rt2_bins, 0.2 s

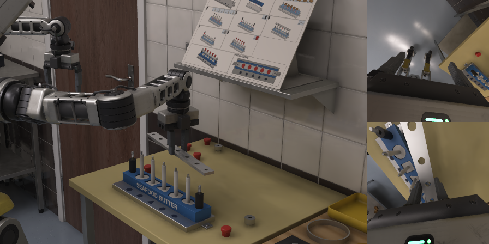R 284 -536 149, 0 1 -100, 82 -57 0, 32. L 401 -49 248, 0 0 -100, 0 -100 0, 110. Base. Camera -1106 -1205 757, 86 40 -32, 43 -90 0

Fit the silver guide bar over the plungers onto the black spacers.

0 99 136 138 125 128 152 254 128 128 128 128 128 128 0 128 128 128
